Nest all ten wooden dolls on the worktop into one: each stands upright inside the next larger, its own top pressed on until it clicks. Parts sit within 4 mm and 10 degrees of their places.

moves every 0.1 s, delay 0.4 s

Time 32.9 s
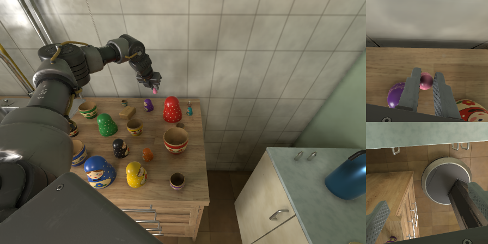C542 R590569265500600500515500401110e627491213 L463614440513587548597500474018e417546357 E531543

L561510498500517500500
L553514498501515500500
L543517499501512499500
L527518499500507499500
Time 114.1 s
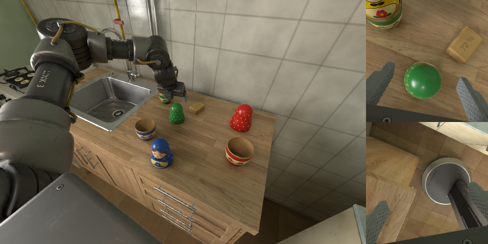C542 R590569265500600500515500401110e627491213 L491610410515586548595500469087e425533357 E531543

L500518500
L500529500
L500533500
L500529500
L500521500500500500460
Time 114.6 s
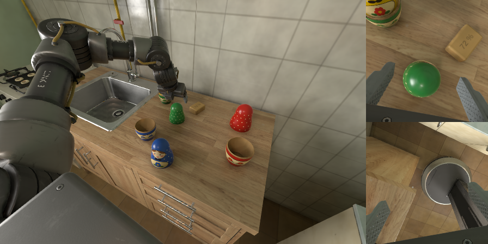C542 R590569265500600500515500401110e627491213 L491611409515587548595500469087e425533358 E531543

L500510500500500500460e503503501
L500505499500500500460
L500500500500500500460
L500500499500500500460
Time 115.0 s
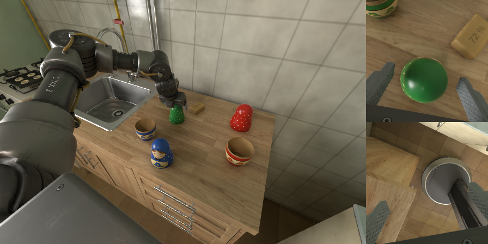C542 R590569265500600500515500401110e627491213 L491623409515587547595500469087e426540359 E531543

L500500500500500500490
L500500500500500500490
L500500500500500500490
hold
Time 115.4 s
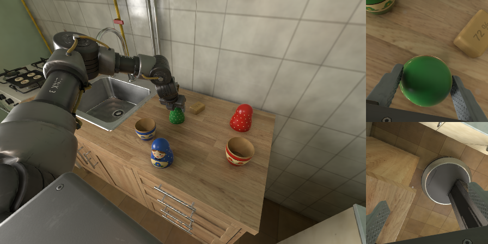C542 R590569265500600500515500401110e627491213 L491626409515587547595500469064e427541359 E531543

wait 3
L500491500
L500481500
L500465502
L498455504
L495446509
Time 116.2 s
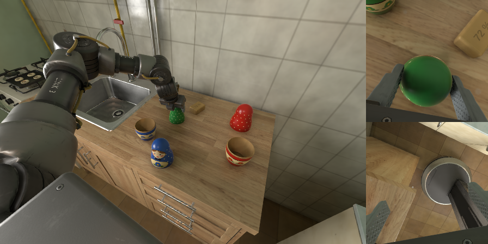C542 R590569265500600500515500401110e627491213 L491626409515587547595500469064e427541359 E531543

L493445516500499500500e498471492
L489447525500498500500
L486452532
L483459540500497500500
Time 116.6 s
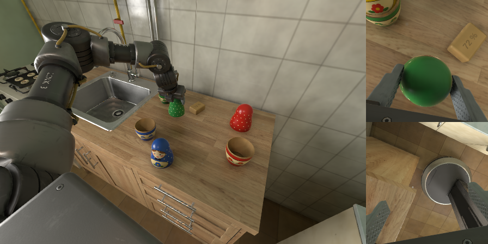C542 R590569265500600500515500401110e627491213 L491612410515587547595500469064e426535358 E531543

L481466545500497501500
L479475550501496501500
L478482551501497500500
L479492548501497500500
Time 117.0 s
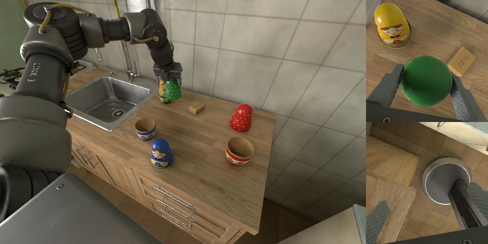C542 R590569265500600500515500401110e627491213 L486592420515587547596500471064e425525355 E531543

L482499542501497500500
L488506529
L493508518
L496506507
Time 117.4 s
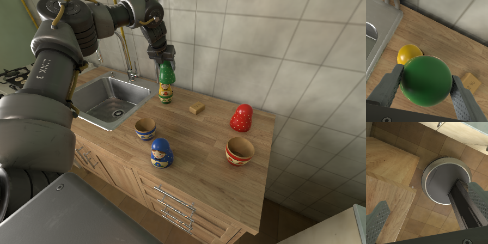C542 R590569265500600500515500401110e627491213 L478582439513587548597500475064e433522356 E531543

hold
hold
L500500500
hold
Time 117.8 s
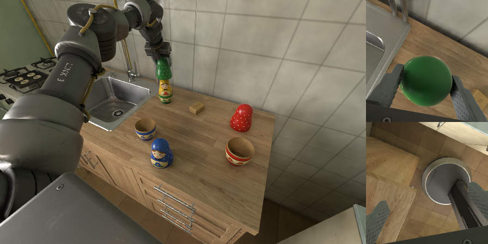C542 R590569265500600500515500401110e627491213 L473584450511587548597500477063e444526358 E531543

hold
L501507499
L501516499
L500529499
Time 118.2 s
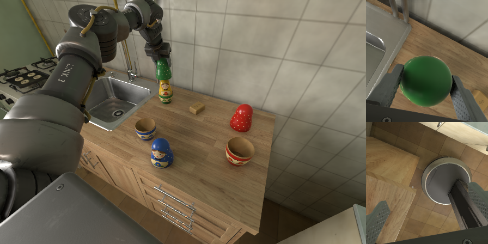C542 R590569265500600500515500401110e627491213 L473584450511587549597500478063e445527358 E531543

L500538500
L500542500
L500540500
L500532500
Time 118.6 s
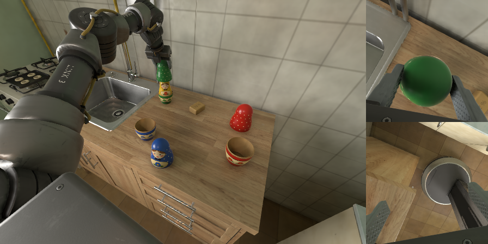C542 R590569265500600500515500401110e627491213 L474588450511587549597500478063e444528359 E531543

L500523500
L500515499
L500512499
L500507499
